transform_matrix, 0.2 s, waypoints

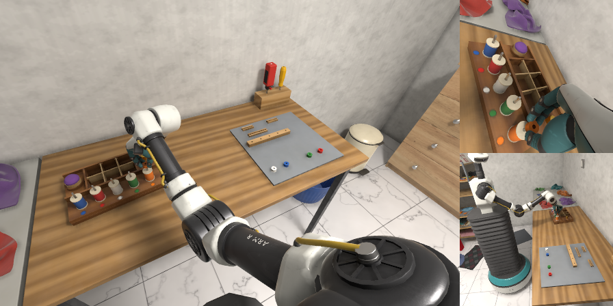R 643 -134 907, 1 0 -100, 82 57 1, 12, tips 15 31 124, 24 57 126, 6 60 125, -10 43 56, -22 41 51. Base. Head -37 43. Camera 77 -52 1453, 56 -44 -70, -60 -80 2
matrix: -0.574 0.819 0.006 0.643 0.819 0.574 0.004 -0.134 0.000 0.007 -1.000 0.907; gripper: 0.012; thumb: 0.015 0.031 0.124; index: 0.024 0.057 0.126; middle: 0.006 0.060 0.125; ring: -0.010 0.043 0.056; little: -0.022 0.041 0.051
base: 0.000 0.000 0.000
head: -0.643 0.743

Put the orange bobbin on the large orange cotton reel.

matrix: -0.574 0.819 0.006 0.642 0.819 0.574 0.004 -0.134 0.000 0.007 -1.000 0.905; gripper: 0.000; thumb: 0.015 0.042 0.121; index: 0.022 0.051 0.124; middle: 0.006 0.056 0.124; little: -0.021 0.041 0.051
head: -0.641 0.743
